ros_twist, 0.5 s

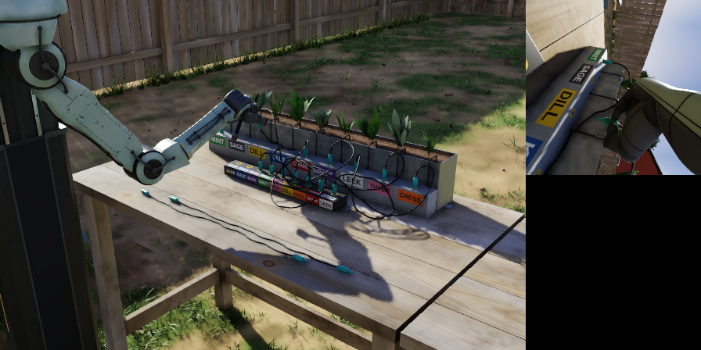R 60 776 161, 11 87 -49, -99 16 6, 0, tips 23 41 129, 24 67 131, 8 54 75, -14 52 66. Base. Camera 1410 -623 760, -64 66 -38, 73 69 -3

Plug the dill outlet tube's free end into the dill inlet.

twist: {linear: {x: 0.001, y: -0.002, z: -0.076}, angular: {x: 0.25, y: -0.09, z: 0.00}}
gripper: {position: 0.000}
thumb: {thumb_x: 0.002, thumb_y: 0.002, thumb_z: -0.002}
index: {index_x: 0.002, index_y: -0.002, index_z: -0.002}
middle: {middle_x: 0.000, middle_y: 0.000, middle_z: 0.000}
ring: {ring_x: 0.000, ring_y: -0.002, ring_z: 0.002}
cmd_vel: {linear: {x: 0.000, y: 0.000}, angular: {z: 0.000}}
